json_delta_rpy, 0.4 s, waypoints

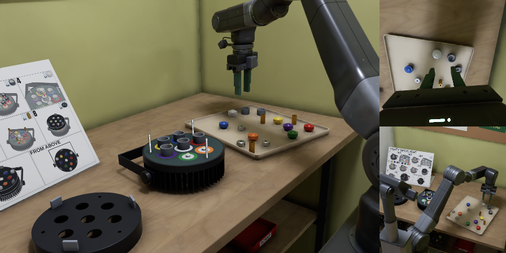R 630 -320 103, -1 0 -100, -1 -100 0, 40. Base. Camera -49 677 414, 64 -69 -34, -74 -67 -4

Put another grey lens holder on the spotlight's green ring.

{"arm": {"position": {"x": 11.1, "y": -33.9, "z": -29.8}, "rotation": {"roll": 0.0, "pitch": -0.4, "yaw": 0.3}}, "base": {"forward": 0.0, "left": 0.2, "turn_left": 0.0}}
